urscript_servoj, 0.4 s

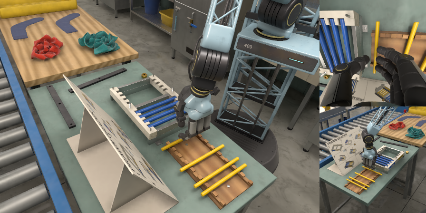R joints 17 41 19 108 -34 41 -44, 678 -67 842, -6 -16 -99, 34 93 -17, 17, tips 0 -21 175, 30 19 178, 0 19 178, -30 19 178. Torso joints 482. Base. Camera 1230 182 1415, -65 -43 -63, -59 81 5
servoj([0.2897, 0.7154, 0.3293, 1.8872, -0.6019, 0.7131, -0.7639])
rq_move(227)
set_thumb([0.000, -0.021, 0.175])
set_index([0.030, 0.019, 0.178])
set_middle([0.000, 0.019, 0.178])
set_ring([-0.030, 0.019, 0.178])
set_torso([0.482])
set_base([0.000, 0.000, 0.0000])

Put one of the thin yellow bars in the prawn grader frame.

servoj([0.2701, 0.7472, 0.3108, 1.8859, -0.6193, 0.6824, -0.7402])
rq_move(228)
set_base([0.000, 0.000, 0.0002])
